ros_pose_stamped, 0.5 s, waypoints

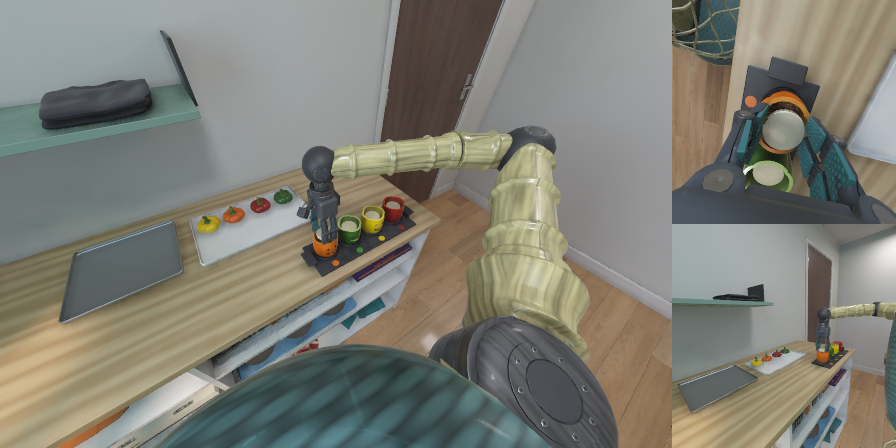R 553 -239 925, 0 -1 -100, 100 5 0, 50. Base. Head -29 45. Camera 121 -40 1437, 61 -34 -71, -49 -87 0
pose: {position: {x: 0.5533, y: -0.2394, z: 0.9247}, orientation: {x: 0.690, y: 0.724, z: -0.001, w: 0.003}}
gripper: {position: 0.0499}
base: {forward: 0.0000, left: 0.0000, turn_left: 0.000}
head: {pan: -0.509, tilt: 0.793}

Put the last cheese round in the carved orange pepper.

pose: {position: {x: 0.5516, y: -0.2392, z: 0.9250}, orientation: {x: 0.690, y: 0.723, z: -0.001, w: 0.003}}
gripper: {position: 0.0630}
